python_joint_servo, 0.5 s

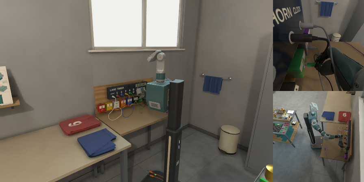R joints 89 57 -120 82 -129 84 -7, 558 -496 876, 45 -29 -85, -55 -84 0, 0, tips 12 42 123, 22 58 126, 6 49 124, -9 39 59, -21 39 53. Torso joints 708. Base. Camera -602 1144 1556, 59 -76 -26, -79 -62 0
arm.servo_j([1.551, 0.989, -2.096, 1.434, -2.255, 1.470, -0.115])
arm.gripper.move(0.000)
arm.move_thumb(0.012, 0.042, 0.123)
arm.move_index(0.022, 0.058, 0.126)
arm.move_middle(0.006, 0.049, 0.124)
arm.move_ring(-0.009, 0.039, 0.059)
arm.move_little(-0.021, 0.039, 0.053)
torso.move(0.708)
base.move(0.000, 0.000, 0.000)

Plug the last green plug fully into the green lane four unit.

arm.servo_j([1.551, 0.974, -2.089, 1.404, -2.261, 1.452, -0.126])
arm.move_thumb(0.019, 0.071, 0.107)
arm.move_index(0.020, 0.039, 0.118)
arm.move_middle(0.004, 0.036, 0.116)
arm.move_ring(-0.010, 0.041, 0.057)
arm.move_little(-0.021, 0.041, 0.051)
base.move(0.001, 0.000, 0.002)
